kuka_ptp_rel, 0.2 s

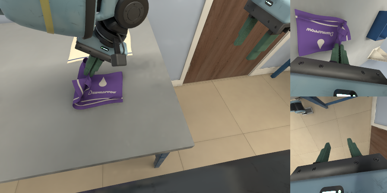R joints 139 62 -82 108 -78 106 -41, 484 -330 142, 1 0 -100, 100 0 1, 51. L joints 150 3 -115 82 106 -107 69, 528 98 86, -1 61 -80, 1 80 61, 3. Torso joints 257. Base. Head -10 56. Camera 229 -12 364, 55 -10 -83, -17 -98 0

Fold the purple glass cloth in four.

R: PTP_REL {A1 0.01, A2 -0.05, A3 0.00, A4 -0.01, A5 0.00, A6 0.02, A7 0.03}
L: PTP_REL {A1 -0.74, A2 -4.08, A3 -1.48, A4 -3.32, A5 0.52, A6 -1.02, A7 0.21}
L: GRIP(1.7)
